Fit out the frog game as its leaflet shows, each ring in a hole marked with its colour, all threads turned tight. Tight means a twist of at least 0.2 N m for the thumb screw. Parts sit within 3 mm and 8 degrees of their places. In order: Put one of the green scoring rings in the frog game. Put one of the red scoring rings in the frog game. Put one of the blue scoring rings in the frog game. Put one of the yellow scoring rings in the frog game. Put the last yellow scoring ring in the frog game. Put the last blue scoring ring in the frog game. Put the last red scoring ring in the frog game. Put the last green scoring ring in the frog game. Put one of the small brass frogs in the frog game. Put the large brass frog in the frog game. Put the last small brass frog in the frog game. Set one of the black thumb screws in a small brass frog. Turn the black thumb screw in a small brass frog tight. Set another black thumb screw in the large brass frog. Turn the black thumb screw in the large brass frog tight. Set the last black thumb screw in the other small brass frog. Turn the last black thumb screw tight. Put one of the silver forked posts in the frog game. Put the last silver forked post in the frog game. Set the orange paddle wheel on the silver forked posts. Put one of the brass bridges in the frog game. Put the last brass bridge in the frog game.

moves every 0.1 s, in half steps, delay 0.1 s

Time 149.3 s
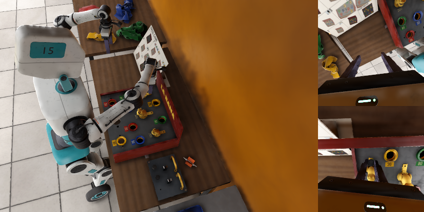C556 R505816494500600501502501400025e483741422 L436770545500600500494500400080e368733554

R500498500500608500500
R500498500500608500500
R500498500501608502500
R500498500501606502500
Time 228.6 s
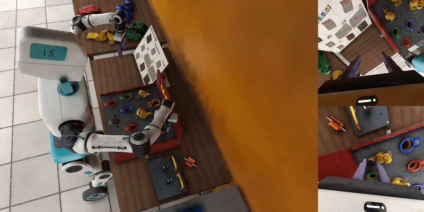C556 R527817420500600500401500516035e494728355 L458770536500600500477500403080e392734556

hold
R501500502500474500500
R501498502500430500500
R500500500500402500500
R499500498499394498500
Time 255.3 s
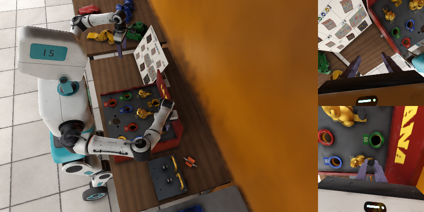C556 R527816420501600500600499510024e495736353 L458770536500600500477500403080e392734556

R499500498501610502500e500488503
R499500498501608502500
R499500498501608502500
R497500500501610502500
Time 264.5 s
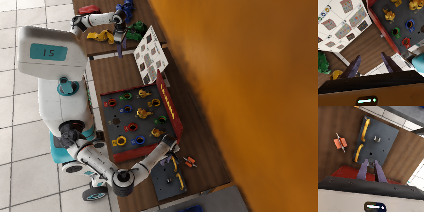C556 R527819371501600500415501447023e479734316 L458770536500600500477500403080e392733556

R432444563500426503500
R423458575498420501500
R420474577500416500500
R422482576501416502500
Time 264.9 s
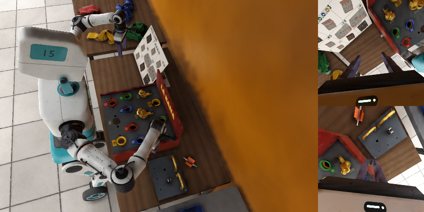C556 R512807385501600499459500409023e479729318 L458770536500600500477500403080e392734556

R423486575501416502500e523480542
R425486574501416502500
R426486573501416502500
R426488573501416502500
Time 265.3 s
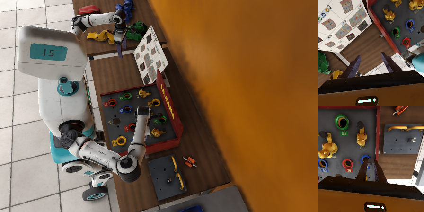C556 R495804402501600500523499403023e484724327 L458770536500600500477500403080e392733556

R425488574501416502500
R423486575501416502500e523482580
R422484576501416502500e519480588
R421486579501416502500
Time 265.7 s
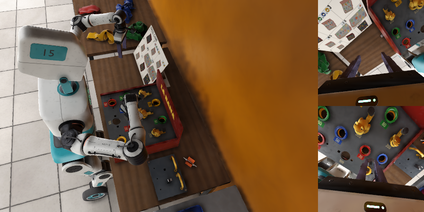C556 R478801418500600500578500437023e490721343 L458770536500600500477500403080e392733556

R420488580501418502500
R418490581501422502500
R417502580501428502500
R425516574501436502500
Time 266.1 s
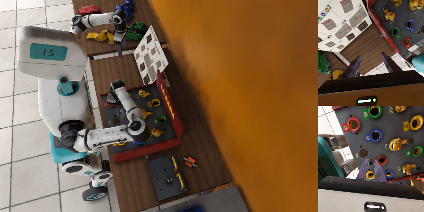C556 R460799436500600499600500494023e492719366 L458770536500600500477500403080e392733556

R445534554503450500500
R466548535503464500500
R484548516503482500500
R496538505500494500500e499514513
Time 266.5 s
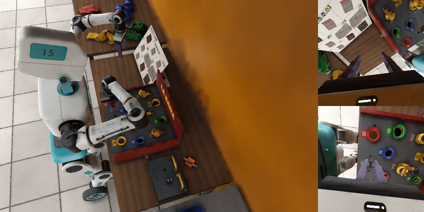C556 R449808447500600500596500529023e491726386 L458770536500600500477500403080e392733556

R500522500
hold
hold
hold
hold
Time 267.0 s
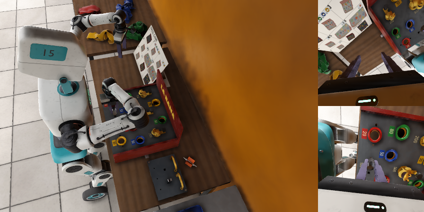C556 R449811447500600500596500529023e491726387 L458770536500600500477500403080e392734556

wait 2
R502506499
R500514497
R499514498
R500512500502500499500
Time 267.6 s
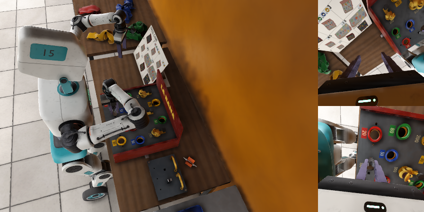C556 R449813447500600500596500529023e491727387 L458770536500600500477500403080e392734556

R500514500
R500516500
hold
hold
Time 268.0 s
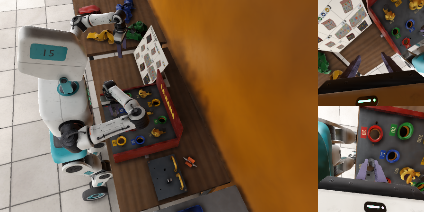C556 R449816447500600500596500529023e491729387 L458770536500600500477500403080e392734556

hold
R500506500
R500512500500500500512
R500510500
hold
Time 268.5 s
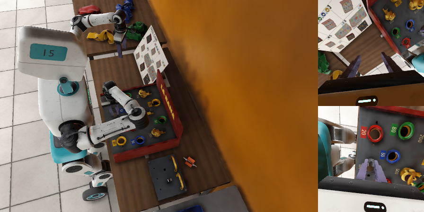C556 R449818447500600500596500529023e491730388 L458770536500600500477500403080e392734556

R500500500
R500496500
R500478500
R502456499500500500509
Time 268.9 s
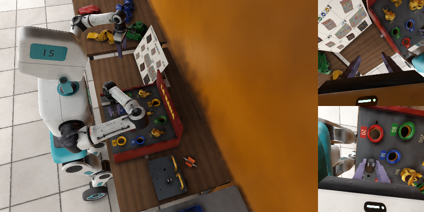C556 R449818447500600500596500529035e491730388 L458770536500600500477500403080e392734556

R511440487
R523436471
R546450447
R568472424
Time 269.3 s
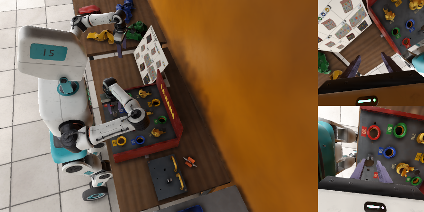C556 R452806444500600500596500529044e492724381 L458770536500600500477500403080e392734556

R579494411
R581508407e500514377
R581514407e490518377
R582516409e480520384
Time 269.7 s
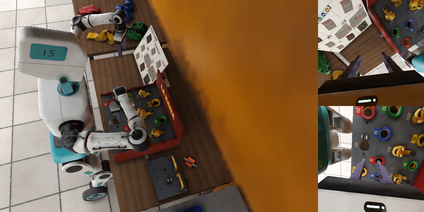C556 R468803425500600501596500529044e493725355 L458770536500600500477500403080e392734556

R581518407e472522392
R582516409e465522400
R581514410e460522410
R582516409e458522422
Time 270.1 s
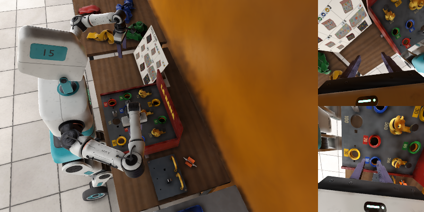C556 R486806405499600501596500529044e487730330 L458770536500600500477500403080e392734556

R581516407e458520432
R581516407
R581516410
R581516410
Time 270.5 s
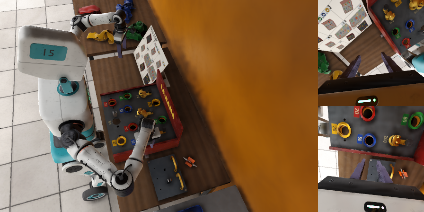C556 R504810384500600501596500529044e477735314 L458770536500600500477500403080e392733556

R582516409
R582518409
R579526411
R575538416e500506500
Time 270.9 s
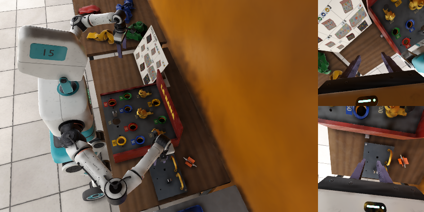C556 R522814364499600500596501529044e472738308 L458770536500600500477500403080e392733556

R561554434
R545564456
R524558478
R508542494
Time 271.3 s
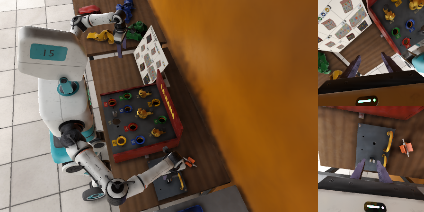C556 R535827348499600500596501529044e474742309 L458770536500600500477500403080e392734556

R501522502
hold
hold
hold
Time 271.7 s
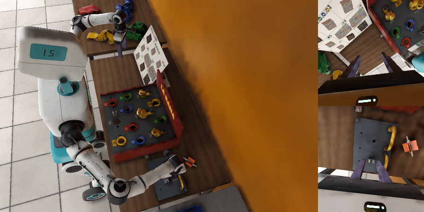C556 R536831348500600500596500529044e474743310 L458770536500600500477500403080e392734556

hold
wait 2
R501520502
R503540500
R502544499
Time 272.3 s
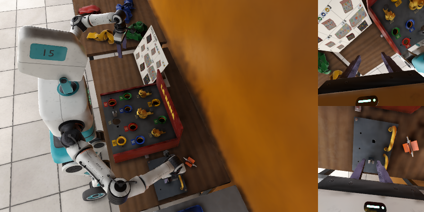C556 R536834348500600500596500529044e474743310 L458770536500600500477500403080e392734556

R500532500
R500516500
R500506500
hold
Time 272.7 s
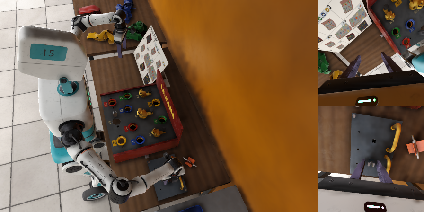C556 R536840348500600500596500529044e476746311 L458770536500600500477500403080e392734556

R501500502500500500460
R500498500500500500460
R500498500500500500460
R500500500
R500500500500500500475
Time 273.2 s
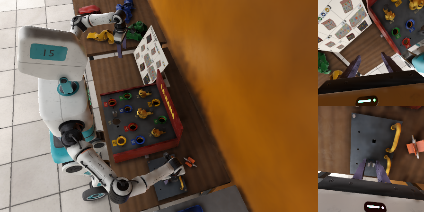C556 R536840348500600500596500529025e476746311 L458770536500600500477500403080e392734556

hold
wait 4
R500494500
R500488500
R500482500
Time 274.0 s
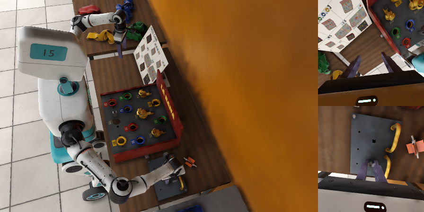C556 R536839348500600500596500529023e476746311 L458770536500600500477500403080e392734556

R500478500
R500466500
R498450504
R489426513
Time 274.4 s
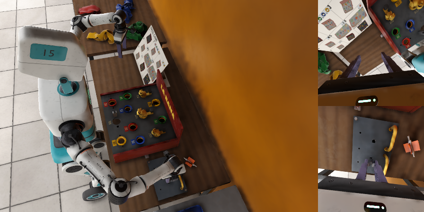C556 R536832348500600500596500529023e475744310 L458770536500600500477500403080e392734556

R476406525e486470488
R454410543e487470489
R437424560e490476493
R426446573e496484498
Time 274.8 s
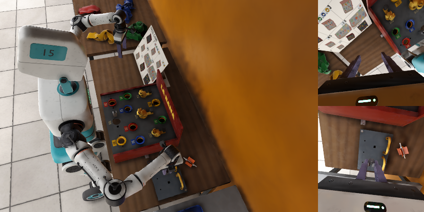C556 R527812357501600500596499529023e471737307 L458770536500600500477500403080e392733556

R418464581e504488505
R413476585e511488512
R411482586e518482522
R413484587
